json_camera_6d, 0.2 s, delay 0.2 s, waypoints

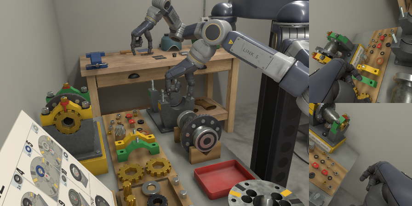R -60 -240 1127, 5 92 38, -94 17 -30, 38, tips 15 10 124, 15 83 125, 6 44 74, -10 40 66, -21 39 60. L 81 -19 788, 5 92 39, 91 12 -39, 26, tips 15 -18 124, 15 -75 125, 6 -44 74, -10 -40 67, -21 -39 59. Base. Camera 505, -5 -92 -39
{"right": {"position": [-0.060, -0.240, 1.127], "rotation": [0.345, 0.346, -0.873, -0.937, 0.174, -0.302], "gripper": 0.038, "thumb": [0.015, 0.010, 0.124], "index": [0.015, 0.083, 0.125], "middle": [0.006, 0.044, 0.074], "ring": [-0.010, 0.040, 0.066], "little": [-0.021, 0.039, 0.060]}, "left": {"position": [0.081, -0.019, 0.788], "rotation": [0.407, -0.372, 0.834, 0.912, 0.121, -0.392], "gripper": 0.026, "thumb": [0.015, -0.018, 0.124], "index": [0.015, -0.075, 0.125], "middle": [0.006, -0.044, 0.074], "ring": [-0.010, -0.040, 0.067], "little": [-0.021, -0.039, 0.059]}, "base": [0.000, 0.000, 0.000]}

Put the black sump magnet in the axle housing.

{"right": {"position": [-0.077, -0.244, 1.224], "rotation": [0.286, 0.361, -0.887, -0.957, 0.156, -0.245], "gripper": 0.037, "thumb": [0.015, 0.011, 0.124], "index": [0.015, 0.083, 0.126], "middle": [0.007, 0.044, 0.074], "ring": [-0.010, 0.040, 0.066], "little": [-0.022, 0.039, 0.059]}, "left": {"position": [0.034, 0.001, 0.878], "rotation": [0.593, -0.338, 0.731, 0.804, 0.206, -0.558], "gripper": 0.026, "thumb": [0.015, -0.018, 0.125], "index": [0.015, -0.075, 0.125], "middle": [0.006, -0.043, 0.074], "ring": [-0.010, -0.040, 0.066], "little": [-0.021, -0.039, 0.059]}, "base": [0.000, 0.000, 0.000]}
